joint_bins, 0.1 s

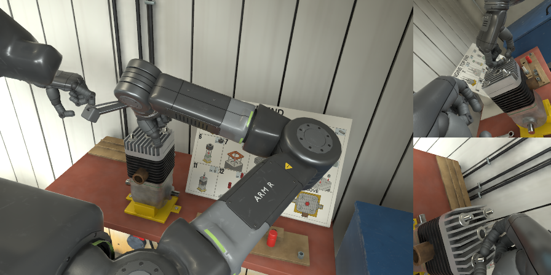R joints 109 30 -74 120 68 -94 46, 457 -49 235, 18 -25 -95, 81 58 0, 3, tips 17 33 107, 19 58 108, 6 45 65, -10 42 57, -22 41 52. L joints 110 66 -84 108 131 -53 -36, 468 163 262, 11 -36 -93, -29 88 -38, 17, tips 17 -24 106, 17 -69 108, 6 -43 74, -10 -41 66, -22 -39 60. Torso joints 186. Base. Camera -108 -326 633, 82 23 -52, 30 -95 5

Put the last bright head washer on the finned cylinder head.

128 128 128 128 128 128 128 0 128 128 128 128 128 128 128 128 128 128 128 128 128 128 128 128 128 128 128 128 128 128 47 128 128 128 128 128 128 128 128 128 128 128 128 128 128 128 128 128 128 128
